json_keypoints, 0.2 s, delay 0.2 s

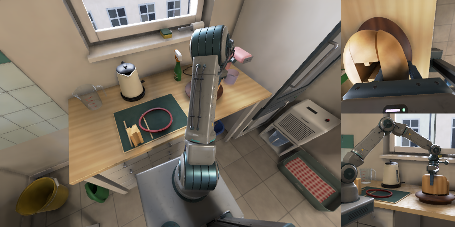R 496 -379 146, 0 0 -100, -100 -6 0, 50. Base. Head -22 53. Camera -7 122 696, 56 -23 -80, -37 -93 0
{"arm": {"points": [496.0, -378.4, 266.3, 531.4, -376.8, 146.4, 461.1, -381.1, 146.2]}, "base": [0.0, 0.0, 0.000], "head": [-0.384, 0.924]}

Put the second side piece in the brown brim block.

{"arm": {"points": [509.1, -374.8, 259.2, 539.0, -374.4, 139.2, 479.1, -378.1, 139.3]}}
